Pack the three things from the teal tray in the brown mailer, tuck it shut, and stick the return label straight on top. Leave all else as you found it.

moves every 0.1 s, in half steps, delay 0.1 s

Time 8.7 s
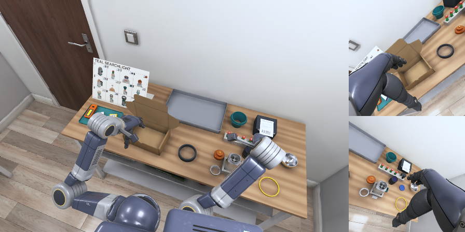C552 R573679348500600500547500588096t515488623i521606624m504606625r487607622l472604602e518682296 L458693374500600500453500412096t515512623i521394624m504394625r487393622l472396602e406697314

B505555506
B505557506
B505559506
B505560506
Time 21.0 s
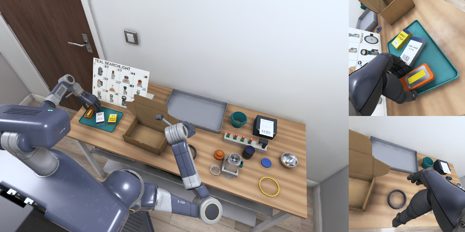C552 R509716388481598510562504578096t515488623i521606624m504606625r487607622l472604602e533707303 L368773470494600502403494525051t515487625i521421626m504422625r488422622l473420610e334713405

Lt500496500i500506500m500505500r500505500l500503500
Lt500495500i500506500m500505500r500505500l500503500
Li500506500m500505500r500505500l500503500
Lt499494500i500506500m500505500r500505500l500503500
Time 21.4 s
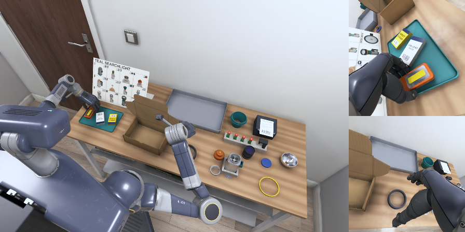C552 R509716388481598510562504578096t515488623i521606624m504606625r487607622l472604602e533707303 L368773471494600502403494524043t516486625i521428626m504428625r488428622l472424610e334713405

Li500506500m500505500r500505500l500503500
Lt499498500i500502500m500501500r500506500l500505500
L501500496t500493499i500503499m500501499r500505500l500509500
L501486496t500488498i500504498m500501499r500501500
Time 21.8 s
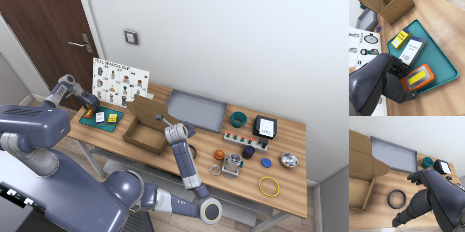C552 R509716388481598510562504578096t515488623i521606624m504606625r487607622l472604602e533707303 L368773471494600502403493525040t516487625i521432626m504431626r488433622l472428610e334713405

L506468492t500484498i500506499m500503499r500502499
L520454482i500506498
L537452469500502500500t499487498e483498490
L558460455499504498500i500507498e486506487
